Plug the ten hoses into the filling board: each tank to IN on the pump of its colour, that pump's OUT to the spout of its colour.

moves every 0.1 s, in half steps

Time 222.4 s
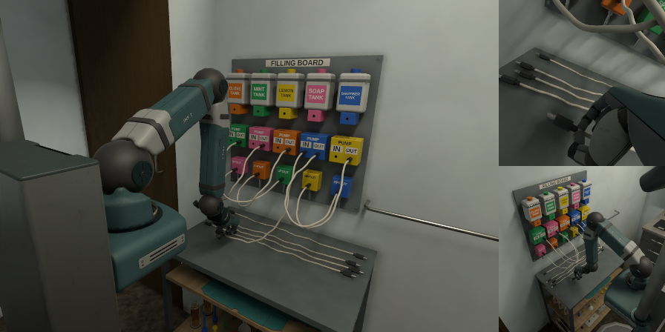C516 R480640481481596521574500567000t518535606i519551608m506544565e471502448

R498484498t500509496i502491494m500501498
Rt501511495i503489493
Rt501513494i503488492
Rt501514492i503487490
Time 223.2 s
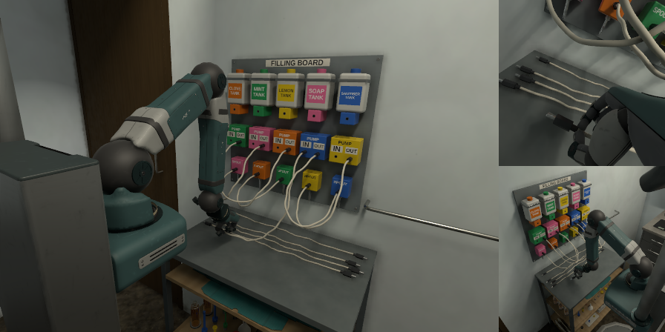C516 R480638481481596521574500567000t518535606i520551608m506545563e470500447

hold
hold
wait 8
R490468481496506507500
R481436463491512514500
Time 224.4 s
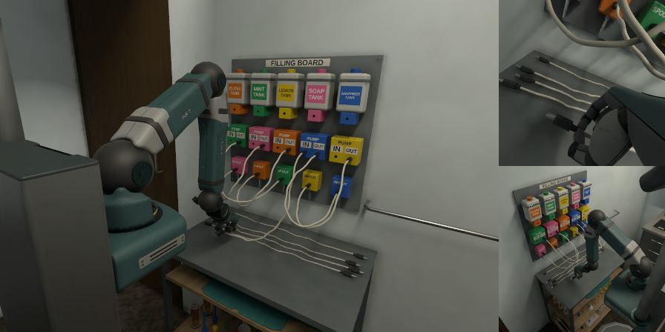C516 R480638480481596521575501567000t518535606i520551608m506545563e470498445

R484418452486518519500
R494420452479520522500
R507422457477522522500
R518420457479524520500
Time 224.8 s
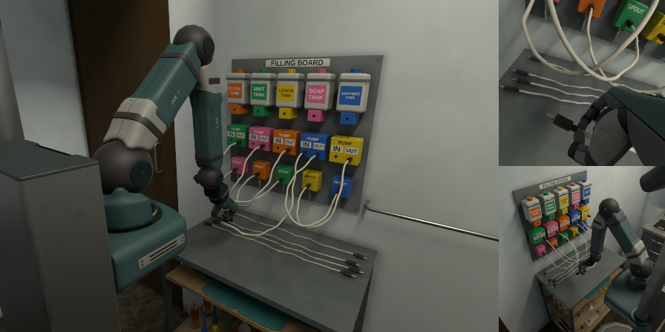C516 R477621471469594513581518556000t518535606i520551608m506545563e464479430

R525414450482528519500
R530408447486532515500
R532406446491534512500
R535406444494534511500
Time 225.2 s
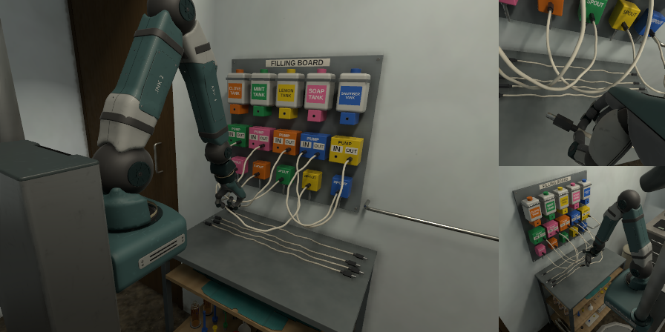C516 R482601459460591512588535532000t518535606i520551608m506545563e456465408

R537406444496534509500
R538406445498536508500
R544406450501536506500
R551406454503534503500
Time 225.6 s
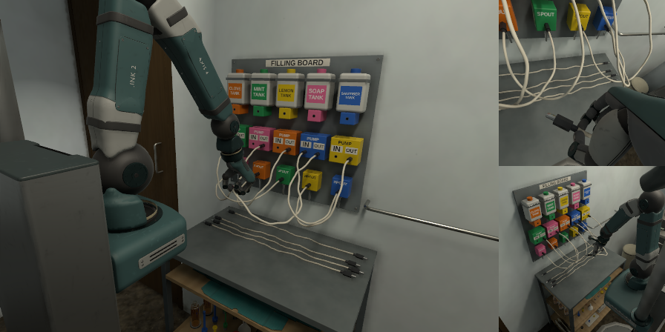C516 R488584450459589521591540512000t518535606i520551608m506545563e443459388

R558408459506534499500
R561408462509532496500
R563410464510530492500
R566410467512530490500
